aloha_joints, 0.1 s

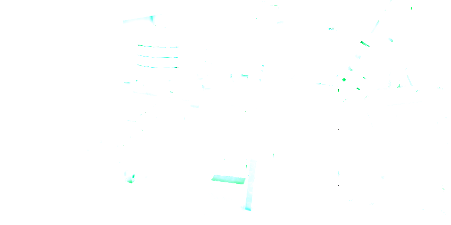R joints 112 27 -90 96 -69 98 -110, 431 -89 179, 0 0 -100, 0 -100 0, 128. L joints 95 61 -96 105 92 -87 25, 447 307 24, 0 0 -100, -34 -94 0, 20. Torso joints 298. Base. Camera -231 837 403, 73 -58 -36, -62 -79 1
[1.658, 1.061, -1.680, 1.836, 1.604, -1.527, 0.430, 0.16, 1.959, 0.465, -1.572, 1.669, -1.205, 1.706, -1.912, 1.00, 0.298, 0.000, 0.000, 0.000]

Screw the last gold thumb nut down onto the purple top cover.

[1.665, 1.061, -1.676, 1.837, 1.609, -1.536, 0.430, 0.10, 1.959, 0.465, -1.572, 1.670, -1.205, 1.706, -1.912, 1.00, 0.298, 0.000, 0.000, 0.000]
